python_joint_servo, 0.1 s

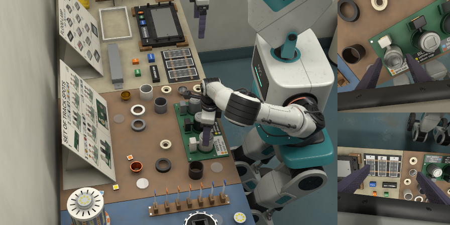R joints 147 78 -111 117 -63 115 -137, 310 -370 268, 0 0 -100, 0 100 0, 128. L joints 128 18 -124 122 -66 56 71, 331 68 81, 0 0 -100, -26 -97 0, 65. Torso joints 279. Base. Camera 571 1162 1422, -6 -67 -74, -100 9 0
right.servo_j([2.564, 1.353, -1.939, 2.037, -1.092, 2.010, -2.388])
right.gripper.move(0.128)
left.servo_j([2.229, 0.318, -2.163, 2.136, -1.154, 0.985, 1.242])
left.gripper.move(0.065)
torso.move(0.279)
base.move(0.000, 0.000, 0.000)

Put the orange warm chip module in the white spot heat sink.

right.servo_j([2.564, 1.352, -1.939, 2.036, -1.093, 2.009, -2.389])
left.servo_j([2.252, 0.365, -2.090, 2.065, -1.073, 1.108, 1.049])
left.gripper.move(0.033)
